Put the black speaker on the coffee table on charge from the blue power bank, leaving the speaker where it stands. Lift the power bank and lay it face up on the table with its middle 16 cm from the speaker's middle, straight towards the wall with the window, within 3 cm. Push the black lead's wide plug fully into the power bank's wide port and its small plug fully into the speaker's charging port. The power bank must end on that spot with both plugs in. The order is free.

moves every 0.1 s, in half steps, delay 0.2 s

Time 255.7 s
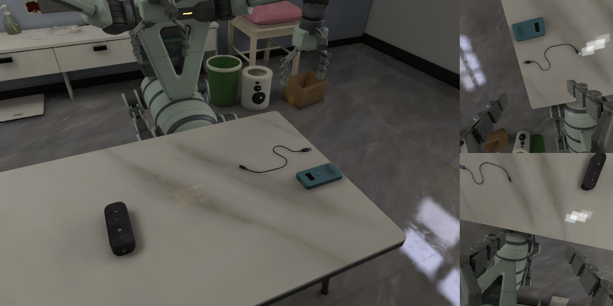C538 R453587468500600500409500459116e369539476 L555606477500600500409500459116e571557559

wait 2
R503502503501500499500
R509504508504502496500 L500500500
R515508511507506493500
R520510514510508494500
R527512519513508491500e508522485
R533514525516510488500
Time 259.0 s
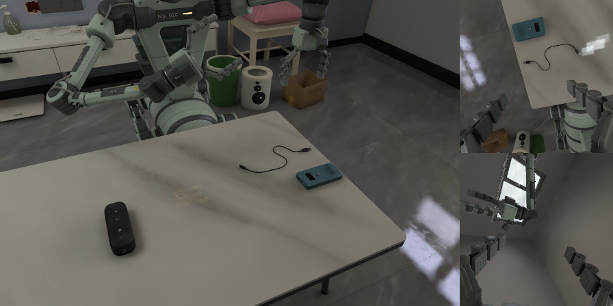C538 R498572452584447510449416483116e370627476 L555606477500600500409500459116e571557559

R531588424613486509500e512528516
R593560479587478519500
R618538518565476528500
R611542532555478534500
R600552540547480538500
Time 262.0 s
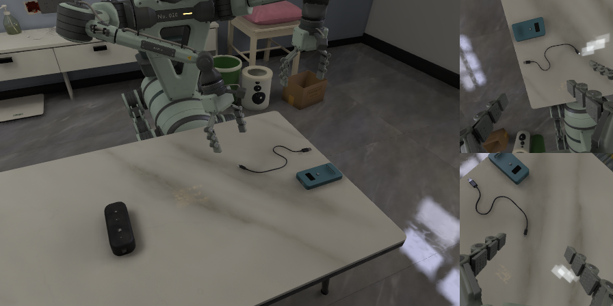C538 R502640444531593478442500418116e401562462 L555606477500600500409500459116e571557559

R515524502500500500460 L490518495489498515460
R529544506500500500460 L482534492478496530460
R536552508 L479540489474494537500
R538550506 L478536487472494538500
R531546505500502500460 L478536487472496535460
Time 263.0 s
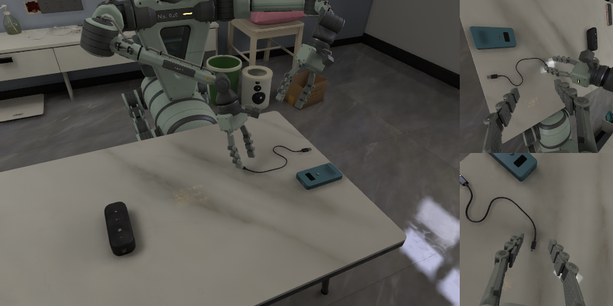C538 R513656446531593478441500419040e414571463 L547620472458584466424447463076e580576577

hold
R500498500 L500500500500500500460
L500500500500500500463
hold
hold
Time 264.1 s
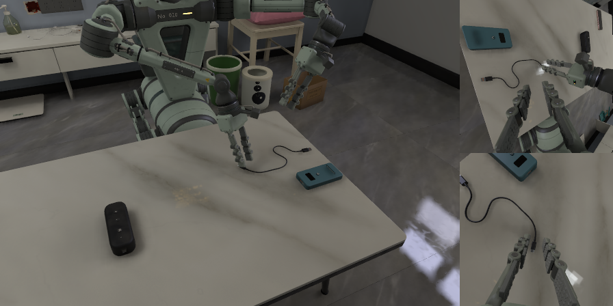C538 R513660446531593478442500419028e415574462 L545623471453580462428441465018e580579580

R500508500500500500500 L481534490482496524500
R500506500 L482536492483496523500
L486528494486498518500
L490518495492498512500
L496508496
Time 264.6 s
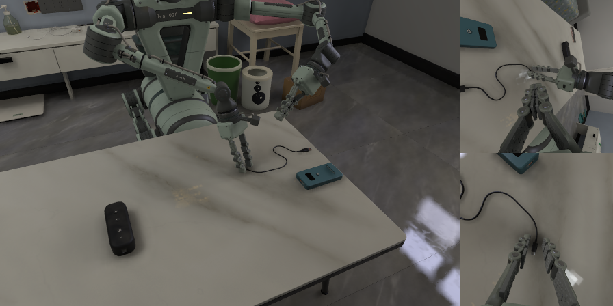C538 R513663446531593478442500419020e415575462 L539633469438560449444421475000e581588585

L499504499499500501500
L500500500
hold
hold
R490480498500502500500
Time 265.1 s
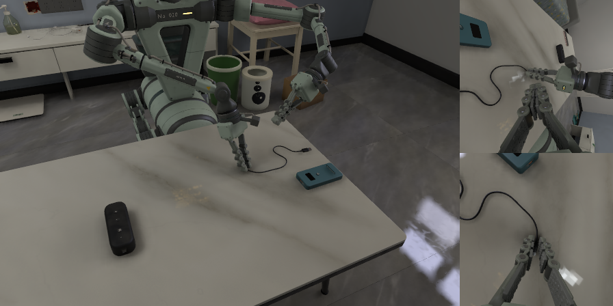C538 R513663446531593478442500418010e415576462 L539635468436556447448418477000e581590585

R474458491500504500500e470470497
R446456478500508500500e449466494 L492500497
R421474468501512501500e430474493 L481502490
R406484463501514499500e417484494 L456508478
R399486461500516500500e411484499 L431514465
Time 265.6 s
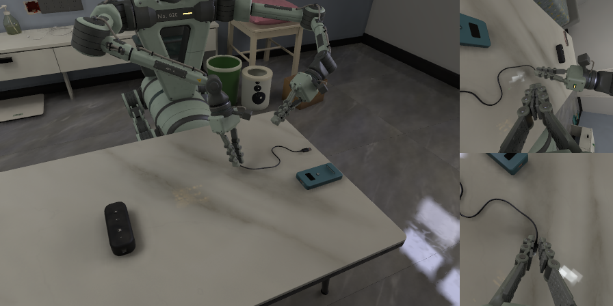C538 R502656442529593476437500422010e405570461 L537635467436556447448418477000e580590584

R398490460501516501500e412490503 L413516454
R398490457501516501500e416492508 L407516449
R401492452501516501500e421494511 L401516449
R410492444499518501500e436498512 L401518449
R421494429499520501500e453502510 L404518449
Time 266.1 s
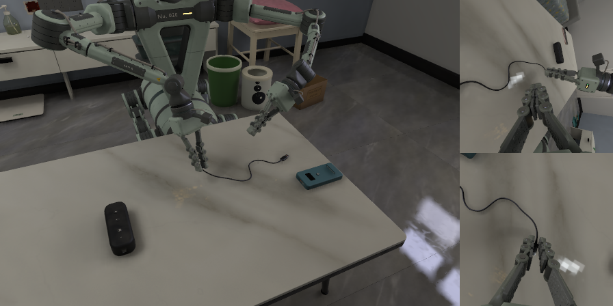C538 R474653430526593473426501432010e380567463 L513639455436556447448418477000e577591568

R428496416500522500500e464506508 L405518448e467490417
R432496411500522500500e476508506 L404518449e460488415
R436496410499522501500e486508502 L402516450e454490415
R452498406499518501500e504510496 L405518448e447490413
R469498402500516500500e526514490 L404518446
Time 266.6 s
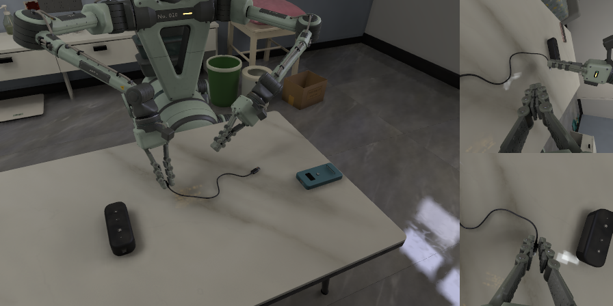C538 R454651408520593468414501448010e370568465 L486644441436556447448418477000e567589545

R489498397499512501500e548522484 L403518447
R504496393499508501500e568526483 L403516447
R509498393497506500500e577532485 L405518448
R505498397496504498500e584534487 L407522446
R489498406493502498500 L407524446
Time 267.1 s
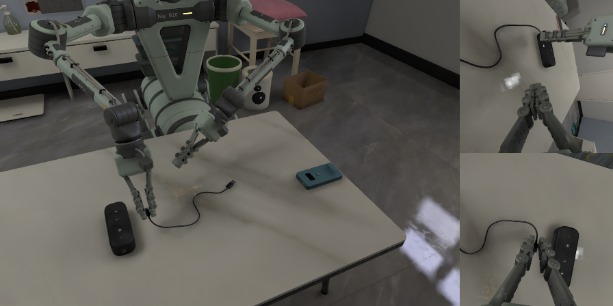C538 R451651379516593467410501457010e385575461 L459649427436556447448418477000e548588523

R472498418490502498500 L407528446
R461504433489502497500 L408528445
R463508447490500498500 L412528447
R476516467493500498500 L426528453
R491520487 L444528461e416534484
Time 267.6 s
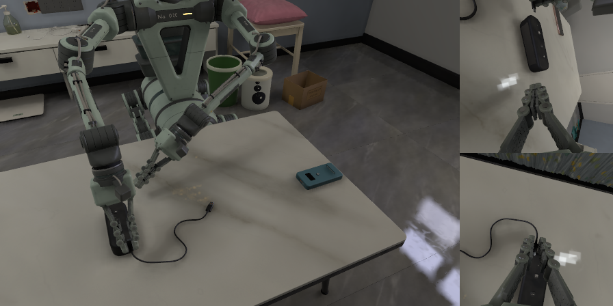C538 R443651359518590461409500458010e398585460 L433656412436556447448418476000e521598510

R499516496 L465524472
R501510499 L480520480
L492514488
L496508496
hold
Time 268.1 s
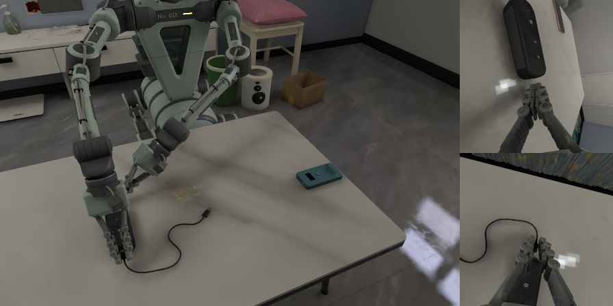C538 R442655357518590460409500459010e400588460 L423662406436556447448418476000e506605508

hold
L501500499
hold
hold
hold
hold
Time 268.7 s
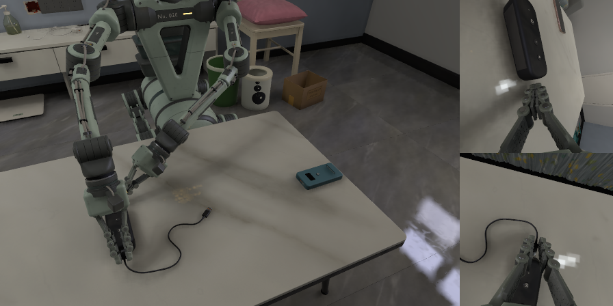C538 R442655357518590460409500459010e400587460 L424662405436556447448418477000e505605508

R500510503 L501500499
R502520506 L503500495
R502522506 L505500493
R500518506 L504500496
R498512504503500500500 L504500496
R498506504 L505502493
R501502504
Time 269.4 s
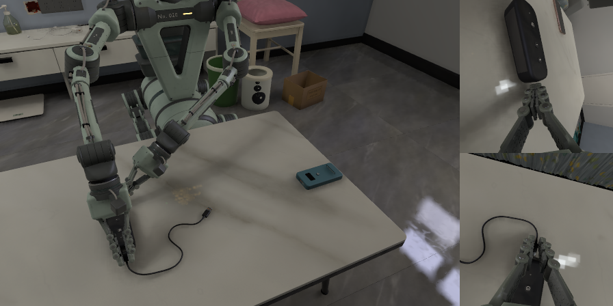C538 R442659358518590460409500459010e399589460 L424662404436556447448418477000e505606508

R497502503501500501500 L501500499
hold
R500502503
L501500499
R499504501
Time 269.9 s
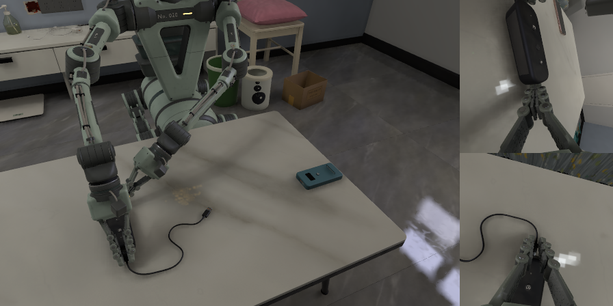C538 R442660359518590461409500459010e399589460 L425662403436556447448418477000e504607508

R500504503
R498504504
hold
hold
hold
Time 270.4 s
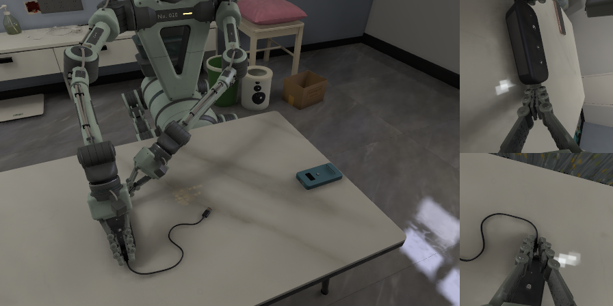C538 R442660359518590461409500459010e398589460 L425662403436556447448418477000e504607508

hold
R497504503
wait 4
R497504505 L502500496
R495502507504500502500
R494502508505500503500 L503500495
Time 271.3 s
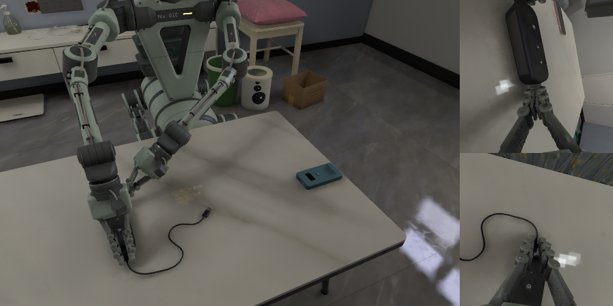C538 R442660359518590461409500459010e397589460 L425662403436556447448418477000e504607508

R495502510 L506500492
R494500511504500502500 L506502489
R492500512505500503500 L509502486
R491500514
R491502514505500503500 L512502484
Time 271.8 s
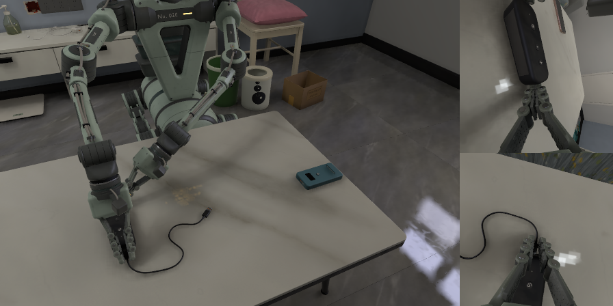C538 R442660360518591462409500459010e397588460 L424662403435556448448418477000e502607508

hold
R492502509507500502500
L513502488
R494504508
R497506505 L513500491
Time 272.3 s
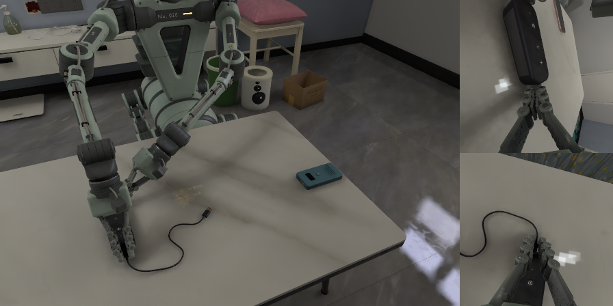C538 R441659361518591463409501458010e396588460 L424662403435556449448418477000e502608508

R497504503 L512500492
R497502500 L510500496
R499502499501500501500 L507500499
R501500499 L503500500
R500500497 L500498500
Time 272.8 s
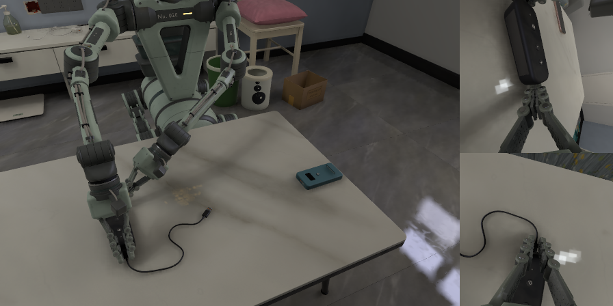C538 R441660360517592464409500458010e400589460 L425662403436556447448418477000e504607508

R500500497
hold
R501500499
hold
hold
hold
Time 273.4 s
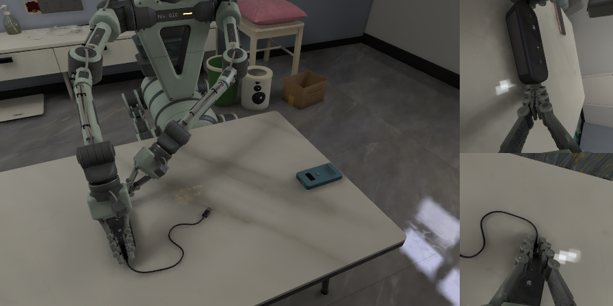C538 R441660360516592464409500458010e401590460 L425662403436556447448418477000e504606508

hold
R500500500499500499514
hold
hold
hold
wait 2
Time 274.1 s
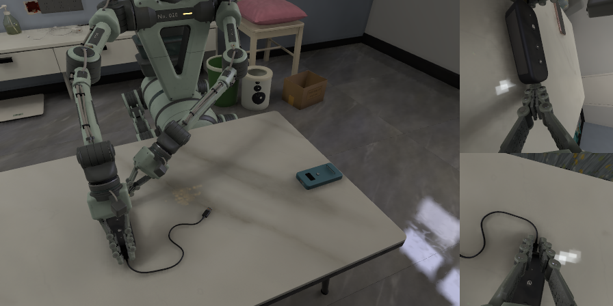C538 R441660360517592464409500458022e400590460 L425662403436556447448418477000e504606508

L507492507
R500498500 L519478521
R500488500 L538466533497504497540
R500474500 L556460539494514490540e584452511
R499460501 L575456543490522482540
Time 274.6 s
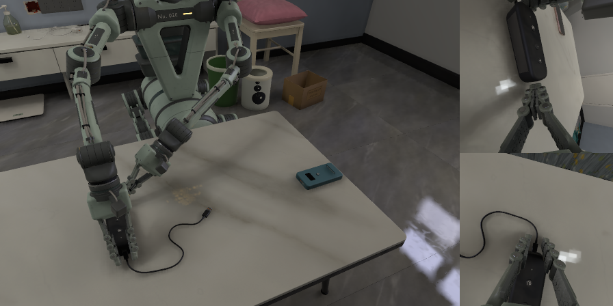C538 R441660360517592464409501458024e399589460 L428659406437556447447418477000e514601509

R501448504501502501500e489462499 L594452545487530477540
R508446512503504500512 L604450544485536474540
R517460522504510499500 L606450545485536474540
R525480534507516499500 L611460543485536474540e577480544
R537488545510520499500 L617472538485536474540e567484545
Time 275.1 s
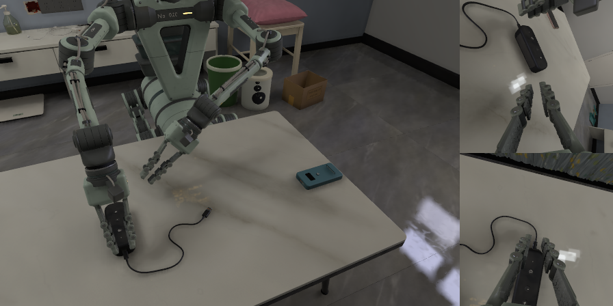C538 R442648362516592464408501461024e395580460 L451646418436562455430429501030e539591517

R541492549513522497500 L620486533486534475540e557492543
R542494551513522497500 L623494530484532476529
R544498549513522497500e513482502 L624500529484532476500
R547500547513524497500e527482500 L626500527486532475500
R547508544514526498500 L626502527486532475500
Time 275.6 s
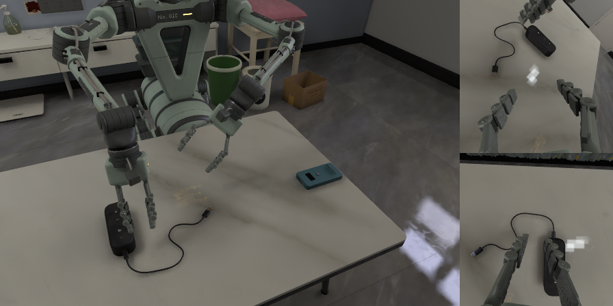C538 R453645375512595471402506480036e396575460 L484641428440571464420450534095e555589529

R550514538516526497500 L627504529486532475500
R552516534516528497500 L624502529486530475500e529492536
R553516536516528497500 L626502527486530475500e525486531
R553516536514528498500 L626500527486532475500e520492525
R552516534514528498500 L626500527486532475500e518494529
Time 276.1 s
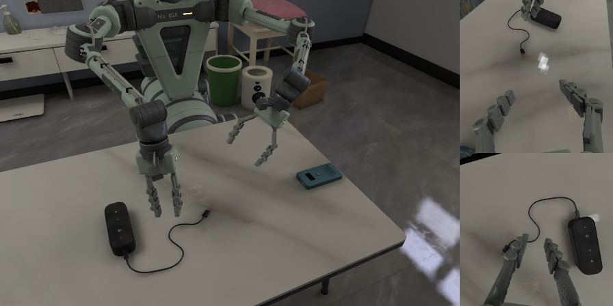C538 R467648386508598482401510507036e408576461 L518641436447579470426475563094e564588539

R552516534513528497500 L623504524486528478500e514492519
R552516534514528495500 L622512520489526478500
R545516530513524497500 L618524510490524480500
R533518522510518499500 L615540500490520482500
R521516511504510499500 L598546493492514488500
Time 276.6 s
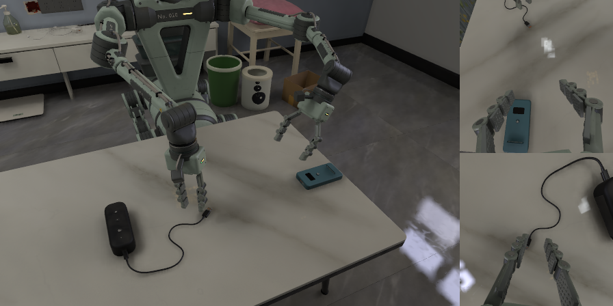C538 R481652395508599493407510534036e423581464 L553643442457586472444499583095e566588543

R510512505501504499500 L574544490495510491500
R500506500 L546534491496506493500
L520520496
L506510498
R500500500
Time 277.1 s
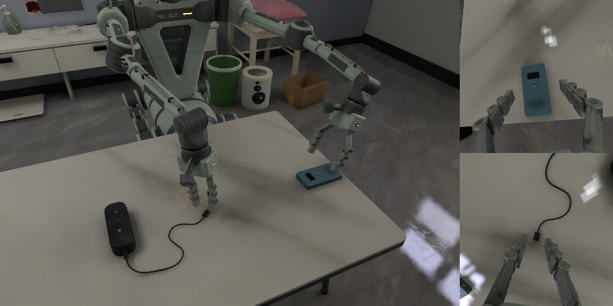C538 R485655397508600496409509541036e426584465 L573653441461587471454508588094e559592534

hold
L499500499
hold
hold
hold
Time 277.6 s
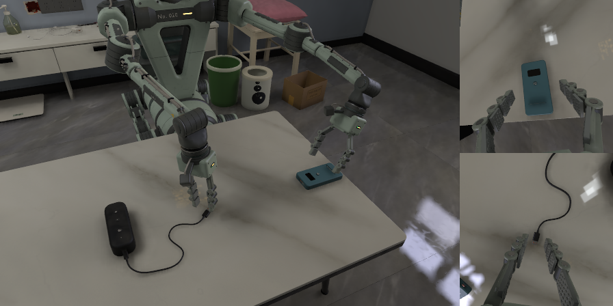C538 R485655397508600496409509541036e426584465 L573654440462588471453508588095e558592534

hold
R499518501500500500494 L499524501
R498536504 L497548503
R500538503500502500500 L497550503
R500526500500502500500 L499532501
R500516500 L500516503501502499500
R500512500 L497510505503502500500
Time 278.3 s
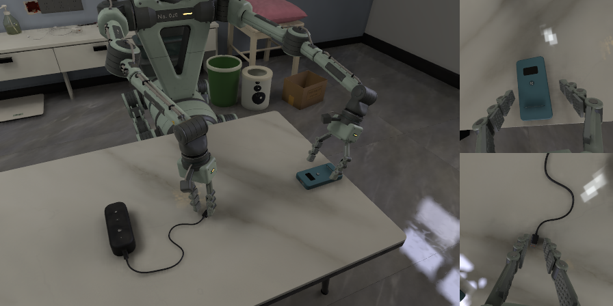C538 R484661398508600496410509542030e427588466 L573662441461588471453508588094e557597533

R500504500 L495502512504504502500
R500504500500500500470 L493498517505506503500
L492498518508506503500
L493498517508504503500
L494500514505504503500
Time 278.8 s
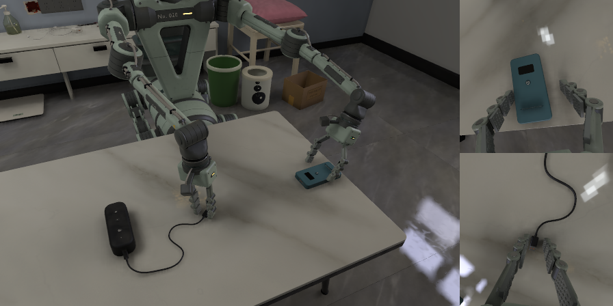C538 R484663398508600496410509542030e427589466 L572664444459588476457505590095e556597532

L495500510504504502500
L497500505
hold
hold
L500502500500500500460
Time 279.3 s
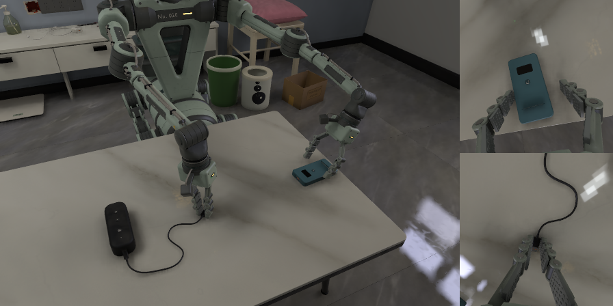C538 R484664398508600496410509542015e427589466 L571663446457588481459500591095e556597532

L500502500500500500460
L500500500500500500460
hold
hold
L499502501500500500460
L499502501501500501460
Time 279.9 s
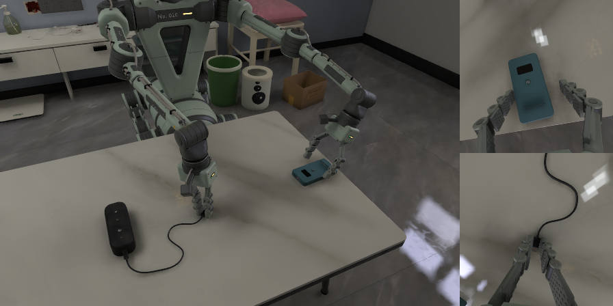C538 R484664398508600496410509542014e427589466 L571663446457588480459500591086e556597532

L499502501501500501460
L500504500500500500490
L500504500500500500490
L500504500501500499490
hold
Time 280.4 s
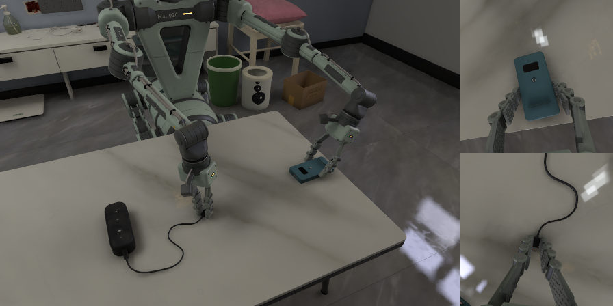C538 R484664398508600496410509542014e427589466 L571663446457588480459501591068e556597532

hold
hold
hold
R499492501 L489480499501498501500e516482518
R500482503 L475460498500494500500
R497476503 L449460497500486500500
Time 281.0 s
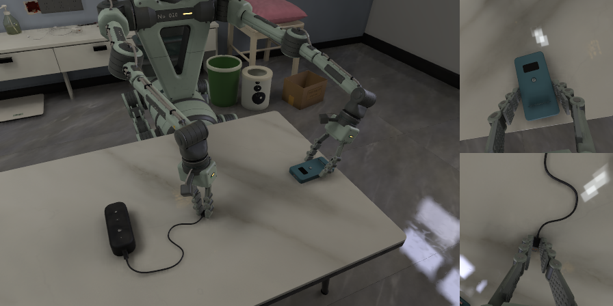C538 R484663398508600496409509542014e427588466 L570662446457588480458500591068e558596534

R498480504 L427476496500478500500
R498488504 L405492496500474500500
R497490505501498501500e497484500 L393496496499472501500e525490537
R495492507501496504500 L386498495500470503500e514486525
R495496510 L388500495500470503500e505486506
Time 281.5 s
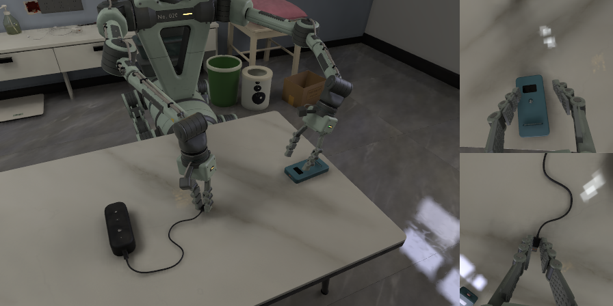C538 R484659399508600497409508541016e424584464 L548656445464589472440501580069e568591547

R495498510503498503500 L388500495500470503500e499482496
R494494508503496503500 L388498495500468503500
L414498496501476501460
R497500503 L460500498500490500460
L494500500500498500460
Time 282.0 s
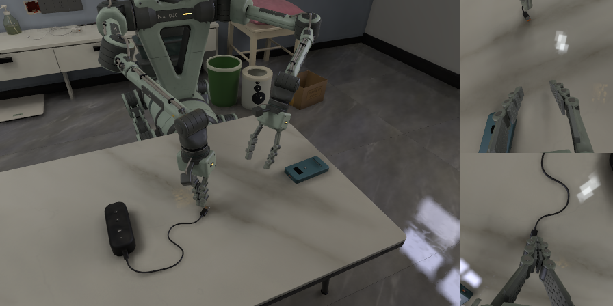C538 R482657401505600498408505539000e422582464 L519656444472588463421501561059e567587545

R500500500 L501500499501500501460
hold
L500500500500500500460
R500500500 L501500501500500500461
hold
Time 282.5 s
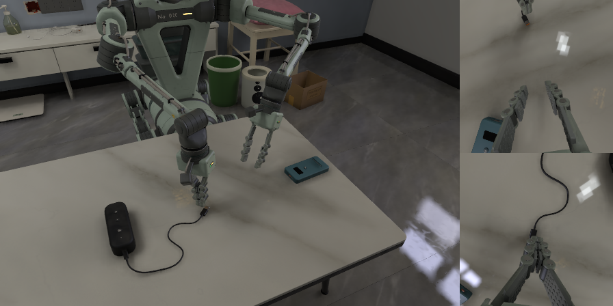C538 R482657401505600498408505539000e422582464 L518656444472588463420500560026e567587544

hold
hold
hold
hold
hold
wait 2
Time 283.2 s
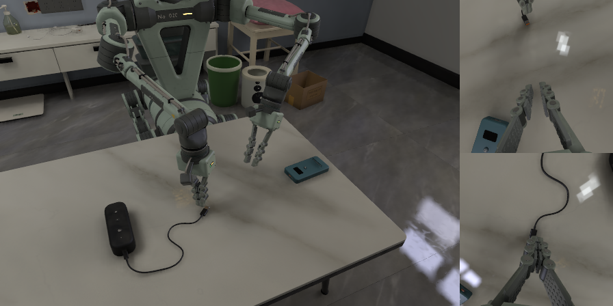C538 R482657401505600498408505539000e422582464 L519656444472588463420500560007e567587545

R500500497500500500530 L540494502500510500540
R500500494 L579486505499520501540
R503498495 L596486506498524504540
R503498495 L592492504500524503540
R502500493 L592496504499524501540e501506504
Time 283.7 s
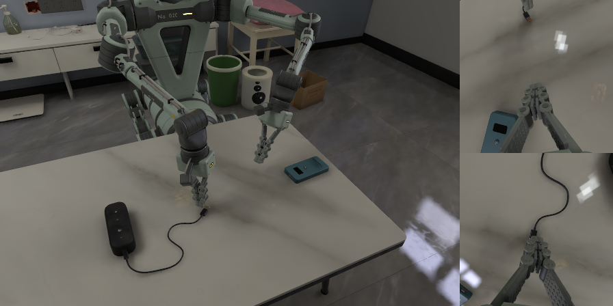C538 R482657401505600498408505539000e424583464 L530654445468588465426500568000e569589548

R502500493 L592500504499524501540
R502500496 L595502504497524500540
R502500496 L589506504497522500540
L575510503500518500540
R500500500 L555510502500514500535
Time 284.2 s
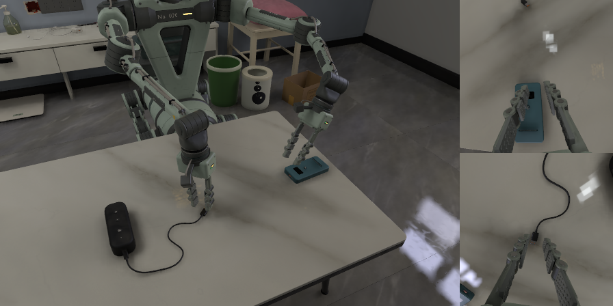C538 R483657399505600498408505539030e427584466 L556654446459587472444500583048e568592546

L530508500499508499500
R500500500499500499500 L511508501
R500500500
hold
hold
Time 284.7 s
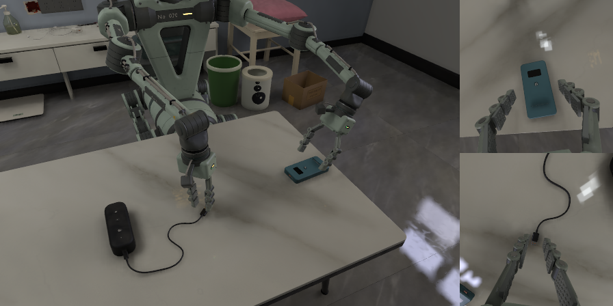C538 R483657399505600498408506539030e426584465 L566656446456586476451500587091e564594541

hold
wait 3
R500516500 L500518500
R501530501 L500534500
R503532500 L500536500
R501520499 L500522500500502500500
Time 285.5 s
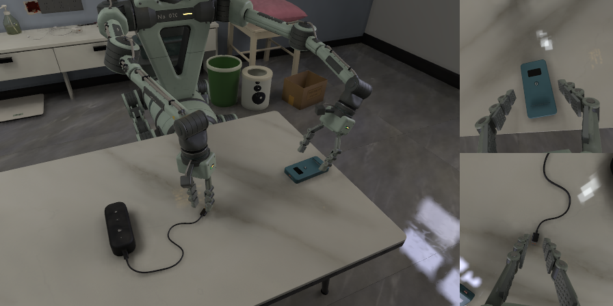C538 R483659399506600498408506538030e427586466 L566658446456587476451500587090e564596541

R500512500 L500514500
R499508499 L500510500
hold
R500502500
R500502500500500500470 L500500500500500500460
